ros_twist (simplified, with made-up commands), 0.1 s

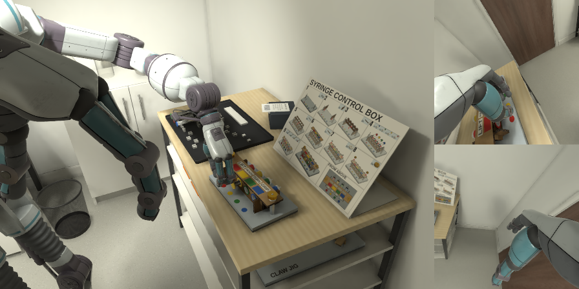R 591 -364 534, 0 0 -100, 100 0 0, 119, tips 21 -14 152, 30 130 154, 6 130 155. L 614 213 85, 0 0 -100, -59 81 0, 23, tips 21 -36 153, 33 -80 155, 9 -80 155. Base. Camera 769 -581 729, -16 82 -54, 99 15 -7

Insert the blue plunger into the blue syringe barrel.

right_twist: {linear: {x: 0.000, y: 0.000, z: 0.000}, angular: {x: 0.00, y: 0.00, z: 0.00}}
right_gripper: {position: 0.119}
right_thumb: {thumb_x: 0.000, thumb_y: 0.000, thumb_z: 0.000}
right_index: {index_x: 0.000, index_y: 0.000, index_z: 0.000}
right_middle: {middle_x: 0.000, middle_y: 0.000, middle_z: 0.000}
left_twist: {linear: {x: -0.070, y: 0.113, z: 0.140}, angular: {x: 0.00, y: -0.01, z: -0.04}}
left_gripper: {position: 0.023}
left_thumb: {thumb_x: 0.000, thumb_y: 0.000, thumb_z: 0.000}
left_index: {index_x: 0.000, index_y: 0.000, index_z: 0.000}
left_middle: {middle_x: 0.000, middle_y: 0.000, middle_z: 0.000}
cmd_vel: {linear: {x: 0.000, y: 0.000}, angular: {z: 0.00}}
